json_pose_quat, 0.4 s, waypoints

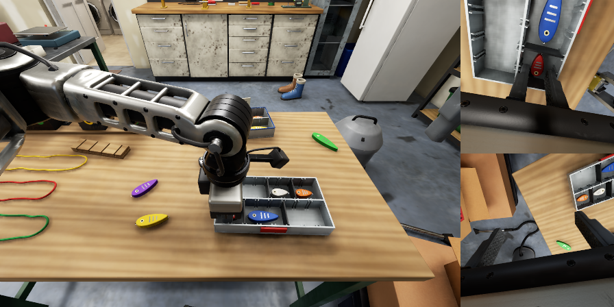R 321 -279 1088, 0 0 -100, 8 100 0, 110. L 311 34 877, 0 0 -100, -100 -8 0, 25. Base. Head 6 45. Camera 121 9 1225, 71 8 -70, 11 -99 0
{"right": {"position": [0.321, -0.279, 1.088], "rotation": [0.002, 0.038, 0.999, 0.001], "gripper": 0.110}, "left": {"position": [0.311, 0.034, 0.877], "rotation": [0.001, 0.736, -0.677, 0.002], "gripper": 0.025}, "base": [0.000, 0.000, 0.000], "head": [0.107, 0.779]}

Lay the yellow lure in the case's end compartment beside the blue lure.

{"left": {"position": [0.305, 0.074, 0.921], "rotation": [0.000, 0.758, -0.653, 0.002]}, "head": [0.105, 0.778]}
